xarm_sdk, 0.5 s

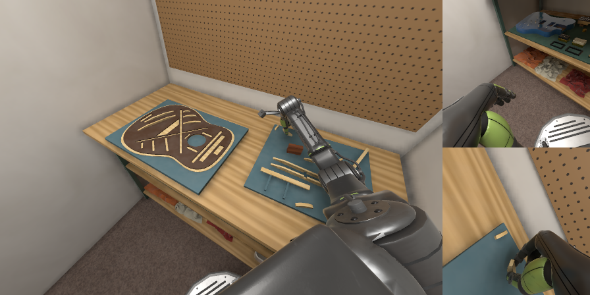R 482 -615 915, -22 -24 -95, 74 -67 0, 1, tips 15 36 125, 16 59 126, 7 44 68, -10 41 61, -22 40 55. L 146 220 773, -8 -38 -92, -98 -13 14, 96, tips 15 12 123, 21 -106 124, 4 -106 125, -13 -107 122, -28 -104 102. Base. Head -29 46. Camera 91 -40 1434, 61 -33 -72, -48 -88 0
right.set_servo_cartesian([482.1, -614.6, 915.5, -179.9, 18.7, 47.7])
right.set_gripper_position(6)
right.move_thumb(15.2, 35.5, 124.6)
right.move_index(15.9, 58.7, 125.6)
right.move_middle(6.6, 43.7, 68.4)
right.move_ring(-9.8, 40.8, 60.8)
right.move_little(-21.7, 40.5, 55.1)
left.set_servo_cartesian([145.8, 220.1, 772.8, 171.3, -21.1, -79.3])
left.set_gripper_position(850)
left.move_thumb(15.0, 12.0, 123.1)
left.move_index(21.1, -105.7, 124.2)
left.move_middle(4.0, -106.2, 125.3)
left.move_ring(-12.5, -106.9, 121.6)
left.move_little(-28.1, -104.4, 102.2)
base.move(0.0, 0.0, 0.0)
head.move(-28.6, 45.7)

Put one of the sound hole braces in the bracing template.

right.set_servo_cartesian([482.4, -614.9, 924.4, -179.9, -1.4, 48.0])
right.set_gripper_position(5)
right.move_thumb(15.8, 41.2, 122.9)
right.move_index(16.6, 53.5, 124.1)
right.move_middle(6.5, 43.6, 68.5)
right.move_ring(-9.9, 40.5, 61.4)
right.move_little(-21.4, 40.5, 55.0)
left.set_servo_cartesian([146.0, 220.0, 772.9, 171.3, -21.1, -79.3])
base.move(0.2, 0.1, 0.0)
head.move(-28.5, 45.7)
